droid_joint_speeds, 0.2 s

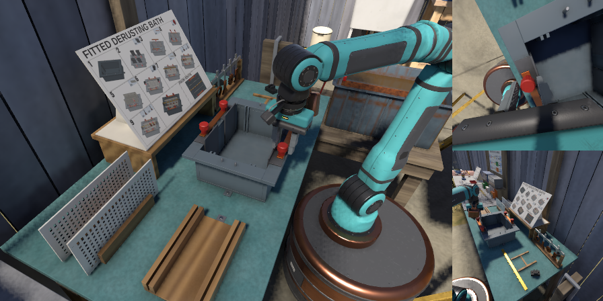R joints -54 -16 107 0 89 146, 316 351 156, 0 -1 -100, 100 -4 0, 38. Base. Camera 147 934 639, 39 -65 -65, -86 -52 0

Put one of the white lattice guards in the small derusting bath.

[0.01, 0.03, -0.19, 0.00, 0.16, -0.01, 0.66, 0.000, 0.000, 0.00]
